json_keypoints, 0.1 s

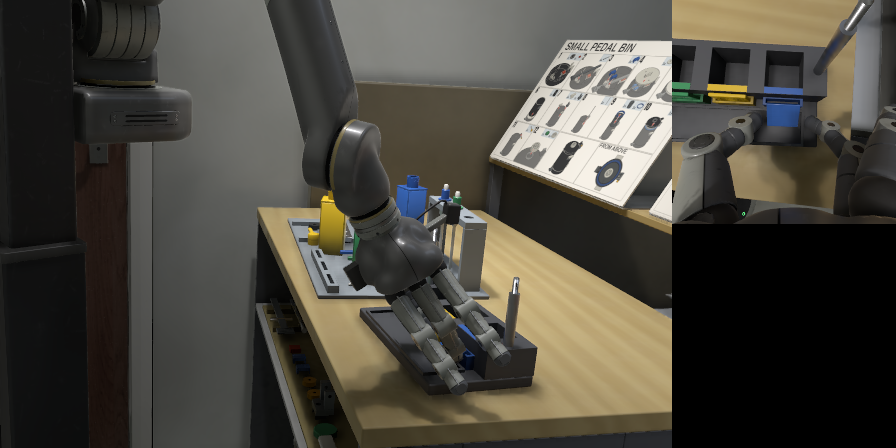R 239 -581 876, 49 -21 -85, -40 -92 0, 59, tips 0 -42 176, 30 124 158, 0 40 178, -30 125 157. Base. Camera -450 -1146 1234, 64 73 -24, 76 -65 6
{"arm": {"points": [180.1, -555.9, 977.2, 254.4, -545.3, 875.7, 222.7, -617.4, 875.5], "thumb": [0.0, -42.5, 175.7], "index": [30.3, 124.0, 157.7], "middle": [0.0, 39.5, 178.0], "ring": [-30.3, 125.0, 156.7]}, "base": [0.0, 0.0, 0.000]}

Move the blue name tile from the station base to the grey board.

{"arm": {"points": [186.8, -559.0, 965.1, 261.2, -548.8, 863.6, 229.4, -620.8, 863.6], "thumb": [0.0, -42.2, 175.7], "index": [30.3, 125.1, 156.9], "middle": [0.0, 39.9, 178.1], "ring": [-30.3, 124.5, 157.1]}}
